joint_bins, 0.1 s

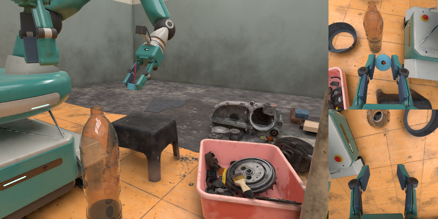R joints -25 35 100 -22 56 -42, 467 -45 471, 0 0 -100, 99 -16 0, 56. L joints 32 32 112 31 53 -138, 415 244 387, 4 -74 -68, -99 -9 4, 32. Torso joints 48. Camera 851 -244 487, -54 80 -27, 83 56 1

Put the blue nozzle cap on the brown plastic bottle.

128 128 128 128 128 87 149 116 132 123 129 133 130 69 128
